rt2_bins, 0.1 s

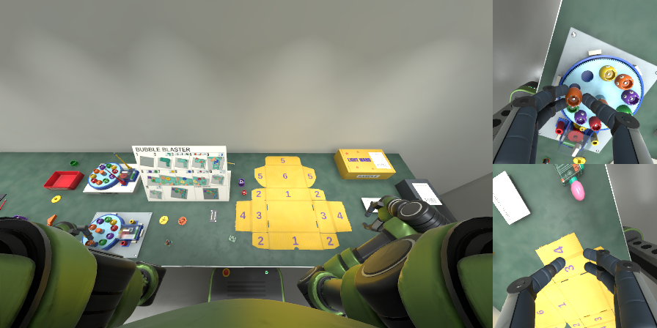R 300 -480 913, 0 0 -100, -94 34 0, 26, tips 0 -23 146, 12 21 147, -12 21 147. L 235 653 824, -3 -1 -100, 96 28 -3, 18, tips 0 18 145, 12 -17 147, -12 -17 147. Base. Head 0 54. Camera 104 1 1565, 58 0 -81, 0 -100 0

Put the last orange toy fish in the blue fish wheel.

0 128 128 128 128 128 128 202 128 128 128 128 128 128 128 128 128 128 128 124 128 128 128 248 128 128 128 128 128 128 128 128 128 128 128 128 128 128
